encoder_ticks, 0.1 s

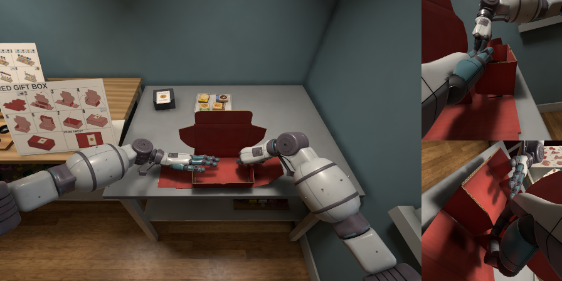R joints 20 30 -20 102 59 -67 -78, 618 -165 36, 44 -1 -90, 0 100 -1, 0, tips 25 46 132, 28 64 135, 9 56 79. L joints 52 43 -77 80 136 -48 -77, 553 73 -3, -25 -47 -84, -26 87 -41, 34, tips 72 -129 91, 37 -177 119, 6 -190 126. Torso joints 569. Base. Head 0 48. Camera 103 0 747, 67 0 -74, 0 -100 0
2276,2387,1817,3205,2720,1283,1164,0,25,46,132,28,64,135,9,56,79,2635,2535,1172,2958,3598,1497,1171,34,72,-129,91,37,-177,119,6,-190,126,569,0,0,2048,2047,2595

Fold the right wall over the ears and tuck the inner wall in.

2276,2386,1816,3200,2719,1285,1160,0,26,56,128,30,51,127,9,56,79,2633,2521,1174,2934,3601,1493,1154,34,72,-128,92,37,-177,119,6,-190,126,568,0,0,2048,2047,2595
